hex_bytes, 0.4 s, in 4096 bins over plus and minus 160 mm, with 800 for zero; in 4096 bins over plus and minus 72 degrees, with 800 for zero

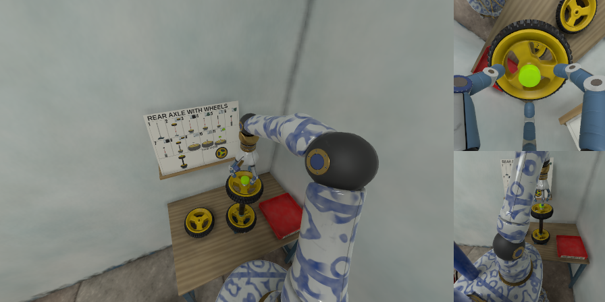R 81 526 483, 1 100 -1, -49 2 87, 78, tips 0 -47 146, 41 23 146, -40 23 146. Base. Camera 1573, 0 63 78, 100 0 0

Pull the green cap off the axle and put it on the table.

7FA8059467F08068008C98008488007C77E380183C7E4801800800800
